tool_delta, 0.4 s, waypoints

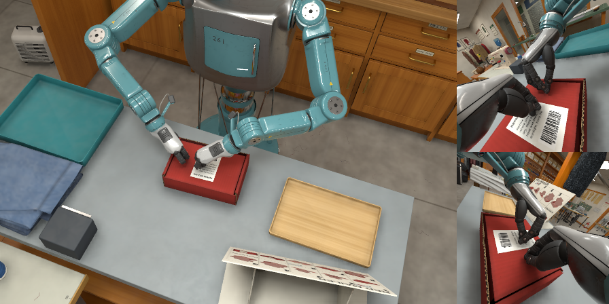R -106 1249 847, 34 94 2, 45 -15 -88, 0, tips 14 48 123, 23 51 125, 5 50 122. L -49 1250 826, -27 94 20, 85 13 52, 0, tips 12 -56 119, 20 -47 123, 4 -42 119. Base. Camera 1337, 3 82 57, 100 -3 0

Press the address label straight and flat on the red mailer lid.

R496497506501500501501t504523488i496482491m500495498 L466501489500500500500t506486493i499511494m500501501 B500500500
